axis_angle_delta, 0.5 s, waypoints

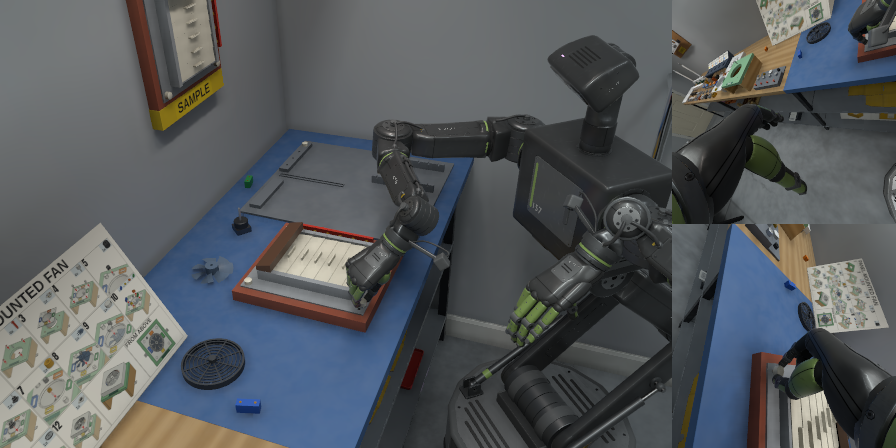R 533 -9 862, 14 -28 -95, 93 36 3, 5, tips 16 32 124, 16 60 125, 7 45 63, -10 42 56, -22 42 50. L 322 301 1000, 0 0 -100, -100 0 0, 96, tips 15 12 123, 21 -106 124, 4 -106 125, -13 -107 122, -28 -104 102. Base. Camera 881 940 1744, -25 -79 -56, -95 32 -3

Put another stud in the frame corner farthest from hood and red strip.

right position: 0.2 -0.1 -0.1; rotation: -0.94 -0.05 -0.33 0.1; gripper: 0.0; thumb: 0.1 1.1 -0.3; index: 0.2 -1.2 -0.4; middle: 0.0 0.0 0.0; ring: 0.0 0.0 0.0; little: 0.1 0.0 0.0
left position: 0.0 0.0 0.0; rotation: 0.70 -0.72 0.00 0.1
base: 0.0 0.0 0.0
